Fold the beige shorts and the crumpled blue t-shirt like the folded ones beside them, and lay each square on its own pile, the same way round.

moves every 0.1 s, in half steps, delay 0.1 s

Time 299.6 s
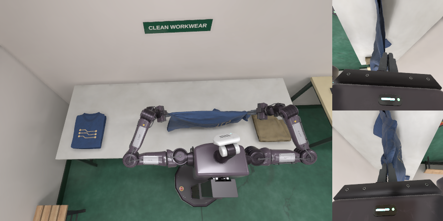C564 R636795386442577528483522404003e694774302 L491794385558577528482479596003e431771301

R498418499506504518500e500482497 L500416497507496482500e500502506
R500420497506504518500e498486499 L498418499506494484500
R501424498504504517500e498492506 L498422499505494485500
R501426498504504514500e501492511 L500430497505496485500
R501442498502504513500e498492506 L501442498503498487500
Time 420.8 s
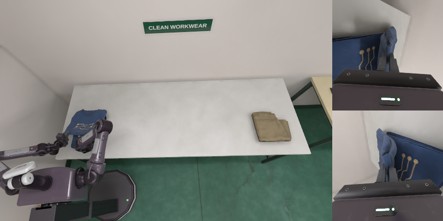C564 R322851374481557580513582444007e385759348 L271851373500557582499418557007e199771303

R502534467503500500500 L504534471504500501500e521510531
R500532469e500570503 L504532471e513532519
R502532470502500501500e517572499 L502530473e505556507
R504530471504500501500e523570491 L501528474503500500500e505556504
R502528473e519558490 L501526477e510552506
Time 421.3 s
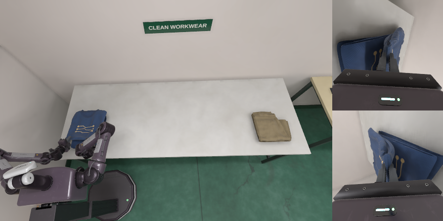C564 R322861366481556581513583446007e384779350 L271861365499556583499417556007e202778307

R501526474e509538492 L501524480506500500500e512546508
R500524479e500518494 L501524480e515544505
R500520479502500501500e496510499 L500522482e510540501
R500520479e490506499 L502520483503500500500e508534499
R500518482e486502501 L503518484e508530499
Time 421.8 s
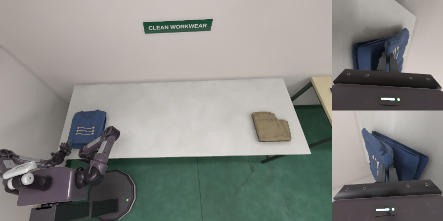C564 R323869360481554582512584447007e388792347 L271869360500554584499416554007e205790308

R500516484503498500500e483502501 L502516486e508528494
R502514486e483504501 L503516487502500501500e505526494
R500514487e486504501 L502514489e505520491
R501510490e486502501 L502510489503500500500e501520490
R501508490e489502501 L501508490e499518489
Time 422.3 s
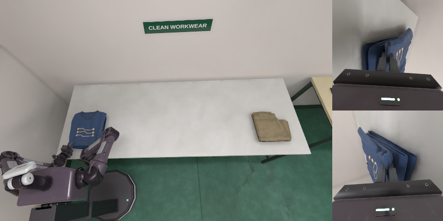C564 R322874357480553583513585449007e386795347 L271874356500554584500416554007e207798307

R501508490e492500501 L501508493e499510489
Re492498501 Le500506494
hold
hold
hold
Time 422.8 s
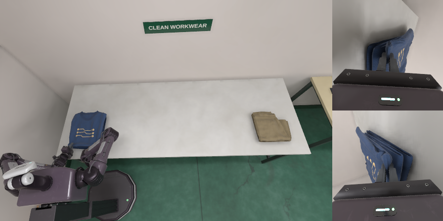C564 R322876356480553583513585449007e385796347 L271876355500553585500415553007e206801305

R503496497500500500507 L503496497500500500507
R503494497500500500521 L503494497500500500521e495504488
R500494497 L503494497e492508482
R500494497 L503494497e493506486
hold
R503500497499500502500 L501500496
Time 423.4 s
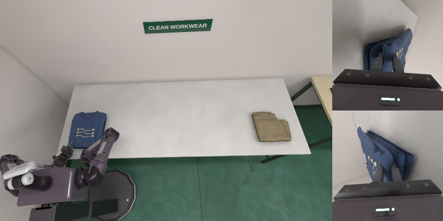C564 R322874356480553583513585449026e386796347 L271874355500553585500415553027e205802302

hold
hold
hold
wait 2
R502500489 L501500490499498502500
R501500480 L501500480e499516486
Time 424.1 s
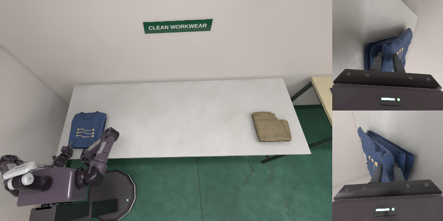C564 R322874356480553583512585449027e386795347 L271874355500553585500415553027e205802302

R504500471500498500500 L501500472e494520474
R503500463500498500503 L500500463500500500503e492522469
R503500460498498499500 L498500459e493524465
R504500461498496499504 L497500461499500502504e493522465
R506498466500496500500 L497498466e494514471
